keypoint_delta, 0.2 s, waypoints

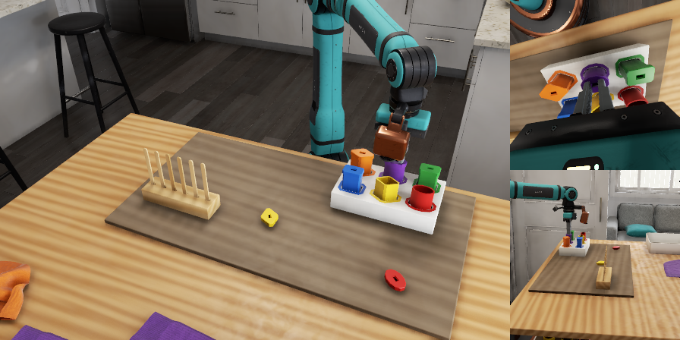R 312 656 941, 0 100 -1, 90 0 -43, 13. Camera 1652, -2 59 81, 100 4 0

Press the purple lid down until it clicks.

R476474490498501502499501504
